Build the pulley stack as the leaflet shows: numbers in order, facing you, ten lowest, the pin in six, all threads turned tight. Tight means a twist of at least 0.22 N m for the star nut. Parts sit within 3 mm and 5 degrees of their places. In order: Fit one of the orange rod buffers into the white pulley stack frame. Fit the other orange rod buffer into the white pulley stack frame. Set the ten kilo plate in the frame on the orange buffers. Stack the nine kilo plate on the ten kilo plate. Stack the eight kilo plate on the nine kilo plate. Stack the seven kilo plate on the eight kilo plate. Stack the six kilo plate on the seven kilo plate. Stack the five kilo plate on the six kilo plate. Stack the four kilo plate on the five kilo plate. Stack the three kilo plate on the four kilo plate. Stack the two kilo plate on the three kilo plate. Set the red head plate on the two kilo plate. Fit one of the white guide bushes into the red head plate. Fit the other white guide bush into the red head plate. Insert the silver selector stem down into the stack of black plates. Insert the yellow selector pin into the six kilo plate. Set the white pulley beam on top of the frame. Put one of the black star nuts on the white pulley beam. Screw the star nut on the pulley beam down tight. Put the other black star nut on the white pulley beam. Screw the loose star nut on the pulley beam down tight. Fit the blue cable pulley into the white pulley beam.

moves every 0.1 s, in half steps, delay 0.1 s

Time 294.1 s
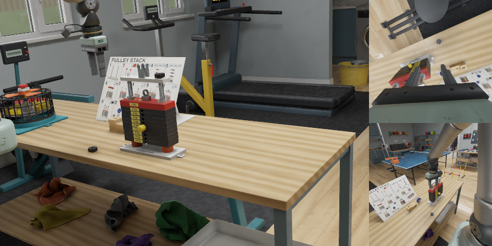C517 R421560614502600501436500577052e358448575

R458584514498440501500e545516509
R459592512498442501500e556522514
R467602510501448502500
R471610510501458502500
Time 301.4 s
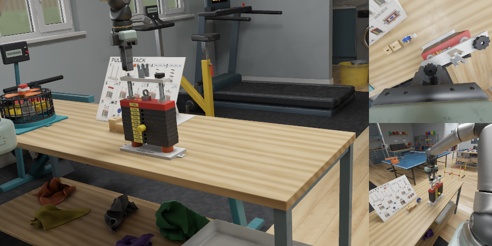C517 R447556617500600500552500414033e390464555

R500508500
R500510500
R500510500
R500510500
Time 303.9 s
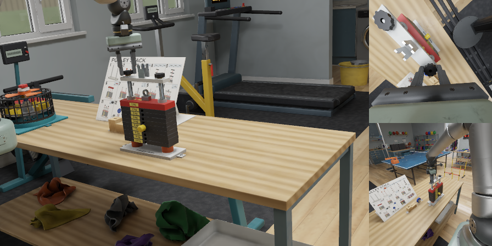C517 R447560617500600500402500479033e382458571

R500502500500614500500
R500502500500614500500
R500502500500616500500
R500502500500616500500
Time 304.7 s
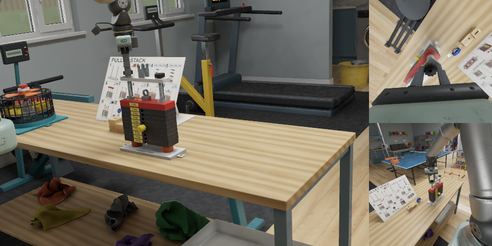C517 R447560617500600500507500600033e377456582

R500502500502616499500e494500514
R502502499502616499500
R502502499500614500500
R502502499500614500500
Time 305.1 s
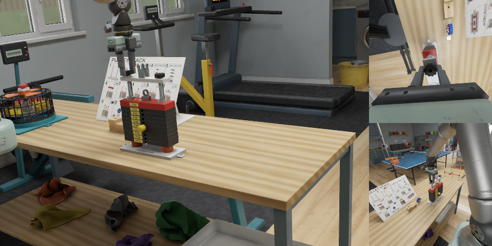C517 R447560617500600500581500558033e375456586

R502502499500616500500
R502502499500612500500
R502502499500594500500
R502502499500570500500
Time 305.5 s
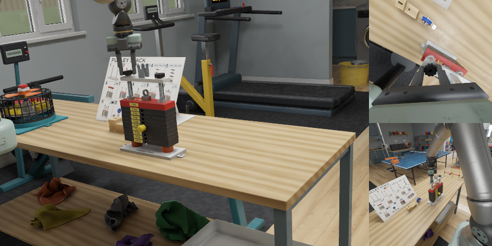C517 R447560617500600500599500487033e374457590

R502502499500538500500
hold
hold
R500500500500500500500
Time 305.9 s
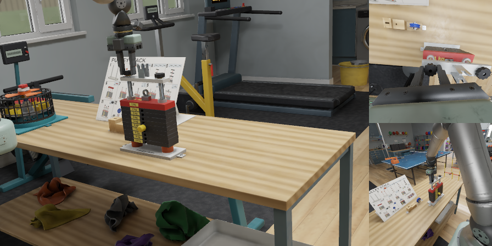C517 R447560617500600500590500455033e373457592

hold
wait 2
R500500500500500500513
R502500499
R502500499500498500500
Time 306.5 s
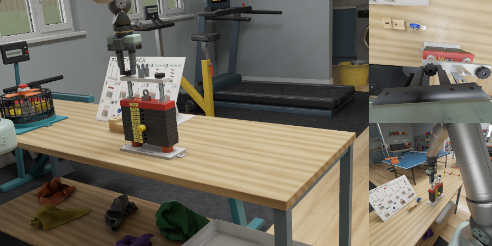C517 R447560617500600500589500455046e373457592

hold
R500500500500498500500
R500500500500478500500
R500502500500452500500
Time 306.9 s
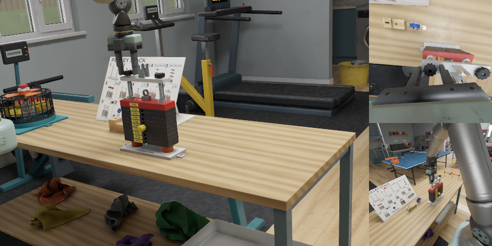C517 R447560617500600500591500458046e373457592

R500502500500424500500
R498500501500400500500
R500500500500390500500
R500500500500388500500
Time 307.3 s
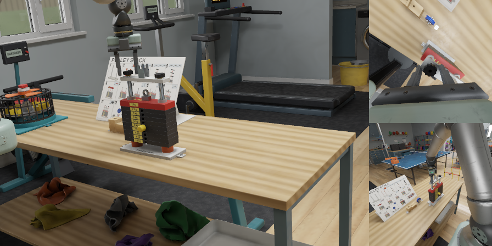C517 R447560617500600500598500520046e374457589

R500500500500386500500
R498500501500386500500
R498500501500386500500
R500500500500386500500
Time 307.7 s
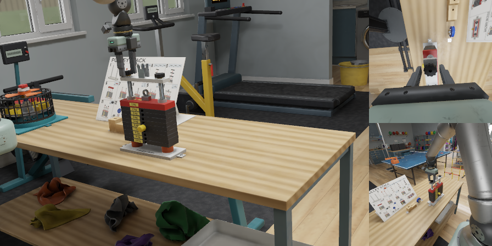C517 R447560617500600500549500587046e376456585

R499500498500386500500e513502473
R500500500500386500500
R502500499500388500500
R500500500500388500500
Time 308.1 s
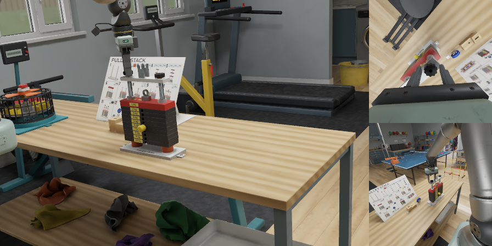C517 R447560617500600500465500594046e378457580

R500500500500386500500
R500500500500386500500
R500500500500386500500
R500500500500386500500
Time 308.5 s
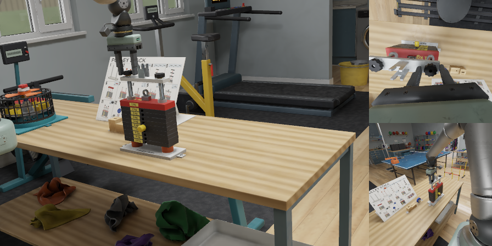C517 R447560617500600500406500535046e380457575

R500500500500386500500e515506472
R500500500500388500500
R502500499500388500500
R500500500500386500500
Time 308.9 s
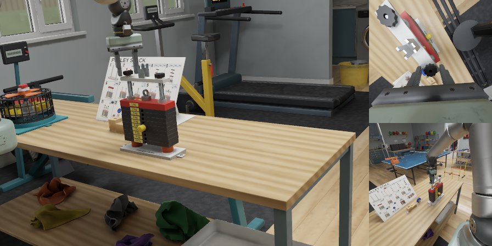C517 R447560617500600500418500442046e384459568

R500502500500386500500
R500502500500386500500
R500500500500388500500e519514466
R500500500500388500500
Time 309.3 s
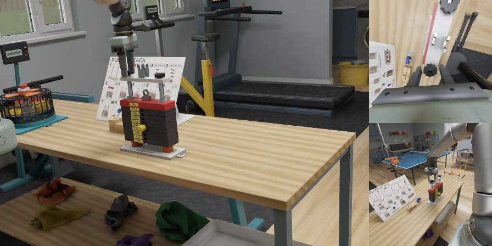C517 R447560617500600500491500400046e388461562

R500500500502404499500
R500500500500426500500
R500500500500456500500
hold
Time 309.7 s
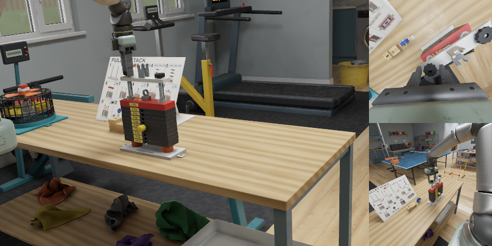C517 R447560617500600500544500410046e390463558

R498500501
hold
R500500500500500500460
R500500500500500500460
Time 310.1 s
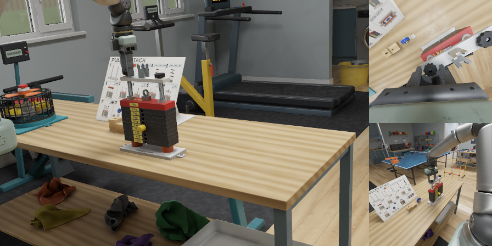C517 R447560617500600500547500411035e390464557

R500500500500500500464
hold
R502500499500502500500
R502500499500520500500
R502500499500546500500
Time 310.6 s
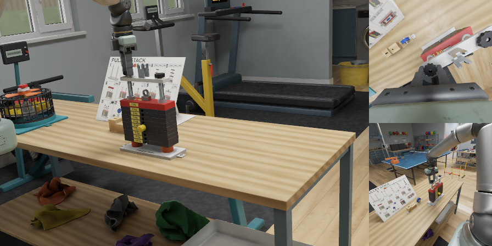C517 R447560617500600500544500410033e390463558

R500500500500576500500
R500500500500598500500
R502500499500608500500
R502500499500608500500
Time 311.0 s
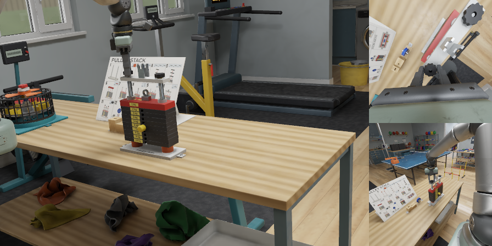C517 R447560617500600500495500400033e388461562

R502500499500610500500
R502500499500610500500e487492522
R502500499500608500500
R502500499500610500500
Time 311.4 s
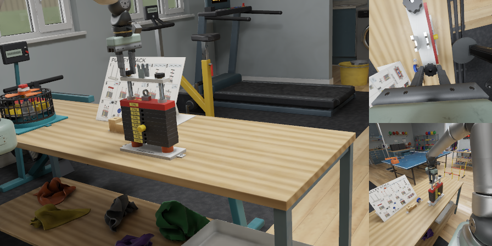C517 R447561617500600500423500436033e384459568

R502500499500610500500
R502500499500610500500
R502500499500610500500
R502500499500608500500
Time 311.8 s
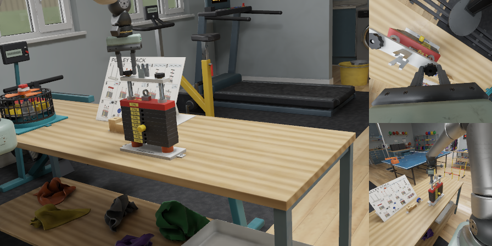C517 R447561617500600500403500524033e380457575

R502500499500608500500
R500500500500610500500
R500500500500610500500e492498515
R500500500500610500500
